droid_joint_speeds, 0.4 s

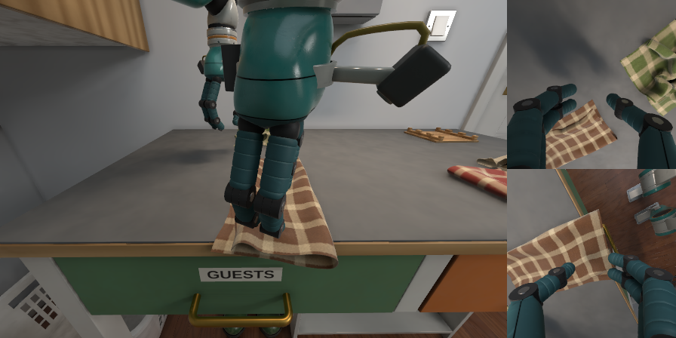R joints 110 42 -79 130 80 -90 -43, 352 -24 238, 17 -2 -99, -89 42 -16, 44, tips 0 -31 145, 12 30 147, -12 30 147. L joints 115 33 -81 54 -83 87 3, 633 64 265, 0 0 -100, 74 -67 0, 40, tips 0 29 145, 12 -28 147, -12 -28 147. Torso joints 405. Base. Head 0 25. Camera 191 0 344, 91 0 -42, 0 -100 0

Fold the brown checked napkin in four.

[0.03, -0.07, -0.11, 0.13, -0.18, -0.02, -0.34, 0.65, 0.000, 0.000, 0.000, 0.000, 0.000, 0.000, 0.000, 0.000, 0.000, -0.01, 0.06, -0.01, -0.03, 0.01, 0.00, 0.56, 0.68, 0.000, 0.000, 0.000, 0.000, 0.000, 0.000, 0.000, 0.000, 0.000, 0.000, 0.000, 0.000, 0.000, 0.00, 0.00]
